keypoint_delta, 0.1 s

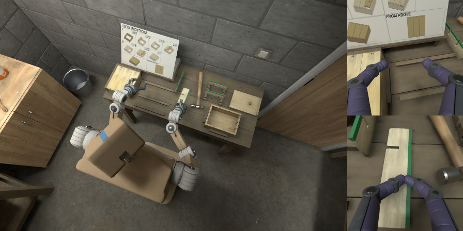R 55 1367 542, 26 71 66, 93 0 -36, 0, tips 0 -7 146, 0 4 146. L -242 1219 647, 39 57 72, 88 0 -47, 59, tips 0 38 146, 0 -38 146. Base. Camera 1385, -1 95 31, 100 1 0

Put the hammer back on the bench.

R493501479498501499498501500t500513494i500481490 L500500500504500498496500502t500500500i500500500 B500500500
